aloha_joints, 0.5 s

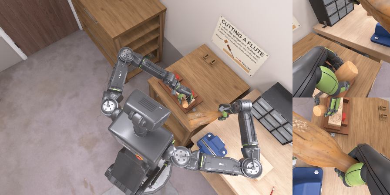R joints 96 67 -85 105 104 -87 -5, 404 -298 1070, -38 -20 -90, 61 68 -41, 0, tips 14 46 120, 21 48 125, 4 44 123, -12 47 122, -28 49 109. L joints 99 27 -115 106 95 -23 32, 411 -62 982, -29 -28 -91, -62 78 -4, 32, tips 13 -20 124, 21 -68 126, 4 -67 125, -13 -63 122, -27 -62 109. Torso joints 465. Base. Camera -173 -203 2278, 33 26 -91, 59 -81 -2
[1.731, 0.463, -2.004, 1.850, 1.652, -0.395, 0.551, 0.33, 0.013, -0.020, 0.124, 0.021, -0.068, 0.126, 0.004, -0.067, 0.125, -0.013, -0.063, 0.122, -0.027, -0.062, 0.109, 1.677, 1.164, -1.489, 1.825, 1.812, -1.525, -0.082, 0.00, 0.014, 0.046, 0.120, 0.021, 0.048, 0.125, 0.004, 0.044, 0.123, -0.012, 0.047, 0.122, -0.028, 0.049, 0.109, 0.465, 0.000, 0.000, 0.000]

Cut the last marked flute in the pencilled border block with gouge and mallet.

[1.737, 0.474, -2.009, 1.868, 1.634, -0.393, 0.570, 0.18, 0.016, -0.059, 0.109, 0.020, -0.045, 0.118, 0.004, -0.056, 0.121, -0.012, -0.056, 0.119, -0.027, -0.063, 0.109, 1.676, 1.163, -1.486, 1.811, 1.831, -1.529, -0.090, 0.00, 0.025, 0.078, 0.101, 0.017, 0.010, 0.098, 0.005, 0.034, 0.117, -0.012, 0.047, 0.122, -0.028, 0.049, 0.109, 0.465, 0.000, 0.000, 0.000]
